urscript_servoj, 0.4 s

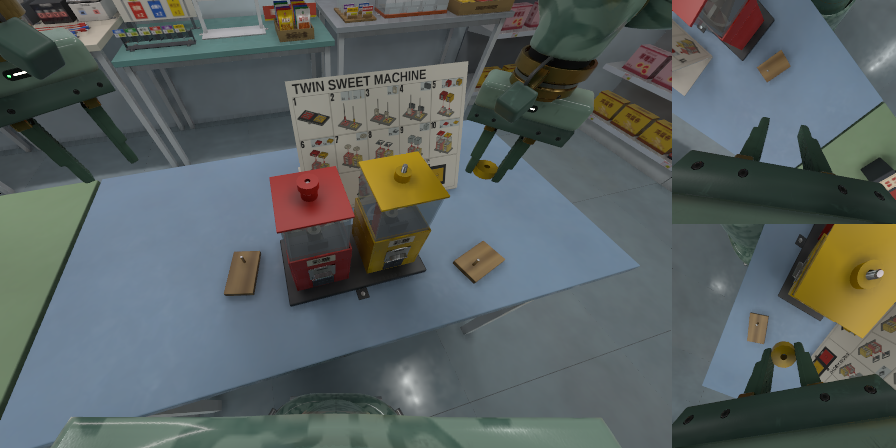R joints 136 48 -115 111 -99 101 -122, 466 -230 246, 0 0 -100, 54 84 0, 29. L joints 143 61 -110 116 -105 119 -121, 417 288 299, -1 0 -100, -72 69 1, 41. Torso joints 254. Base. Head 0 54. Camera 175 0 499, 59 0 -81, 0 -100 0
servoj([2.3813, 0.8385, -2.0109, 1.9402, -1.7349, 1.7642, -2.1291]) # right
rq_move(188) # right
servoj([2.5037, 1.0641, -1.9280, 2.0331, -1.8320, 2.0843, -2.1122]) # left
rq_move(161) # left
set_torso([0.254])
set_base([0.000, 0.000, 0.0000])
set_head([0.0010, 0.9414])

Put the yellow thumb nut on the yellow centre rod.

servoj([2.3968, 0.5637, -1.9001, 1.7812, -1.6242, 1.8161, -2.5745]) # right
rq_move(255) # right
servoj([2.5034, 1.0637, -1.9271, 2.0331, -1.8309, 2.0835, -2.1112]) # left
set_base([0.000, 0.000, -0.0001])
